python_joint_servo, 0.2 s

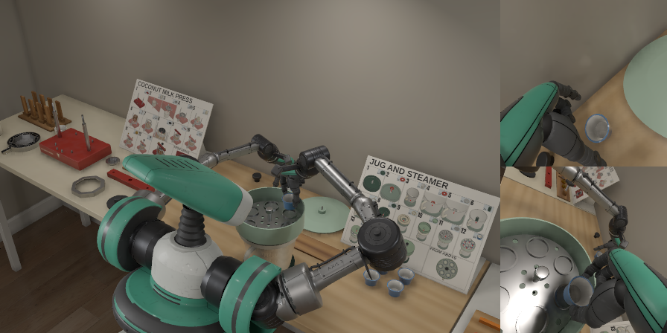R joints 135 43 -100 107 114 -58 4, 478 -20 257, 0 0 -100, 50 87 0, 27, tips 14 17 124, 15 72 125, 6 45 63, -10 43 56, -22 42 50. L joints 103 18 -102 34 95 -48 9, 779 193 65, -1 -1 -100, -99 15 1, 71, tips 15 12 123, 15 -105 124, 6 -44 74, -10 -40 66, -21 -39 60. Torso joints 177. Base. Camera -666 -752 1234, 67 51 -54, 60 -80 -2
right.servo_j([2.356, 0.746, -1.750, 1.872, 1.992, -1.011, 0.072])
right.gripper.move(0.027)
right.move_thumb(0.014, 0.017, 0.124)
right.move_index(0.015, 0.072, 0.125)
right.move_middle(0.006, 0.045, 0.063)
right.move_ring(-0.010, 0.043, 0.056)
right.move_little(-0.022, 0.042, 0.050)
left.servo_j([1.799, 0.319, -1.774, 0.602, 1.656, -0.837, 0.159])
left.gripper.move(0.071)
left.move_thumb(0.015, 0.012, 0.123)
left.move_index(0.015, -0.105, 0.124)
left.move_middle(0.006, -0.044, 0.074)
left.move_ring(-0.010, -0.040, 0.066)
left.move_little(-0.021, -0.039, 0.060)
torso.move(0.177)
base.move(0.000, 0.000, 0.000)

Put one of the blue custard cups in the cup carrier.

right.servo_j([2.333, 0.750, -1.765, 1.898, 1.957, -0.980, 0.089])
right.gripper.move(0.012)
right.move_thumb(0.015, 0.031, 0.122)
right.move_index(0.017, 0.059, 0.123)
right.move_ring(-0.011, 0.042, 0.056)
left.gripper.move(0.052)
left.move_thumb(0.015, 0.000, 0.124)
left.move_index(0.015, -0.087, 0.125)
